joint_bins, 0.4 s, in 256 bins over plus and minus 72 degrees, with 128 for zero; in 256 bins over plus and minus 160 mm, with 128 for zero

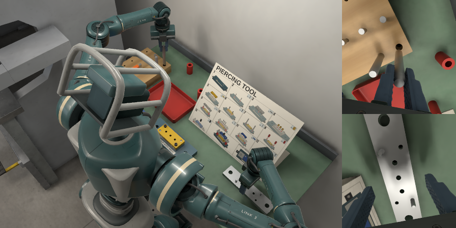R joints 98 81 -116 128 -100 76 -34, 324 -332 57, 0 -1 -100, -99 13 0, 76. L joints 105 39 -113 58 -73 84 -120, 592 345 168, 1 0 -100, 69 -72 0, 15. Torso joints 418. Base. Camera -225 -448 1160, 44 41 -80, 66 -75 -2

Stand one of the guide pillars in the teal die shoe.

128 128 128 128 128 128 128 176 139 134 125 167 128 125 159 0 128 128 128 128
